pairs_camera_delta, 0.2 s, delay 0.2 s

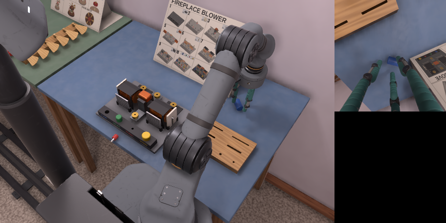R 300 -38 1194, 1 58 82, -94 -27 21, 51. Base. Camera 940, -3 -65 -76

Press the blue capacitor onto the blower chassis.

position x=-4 y=+17 z=+20 grip=-29
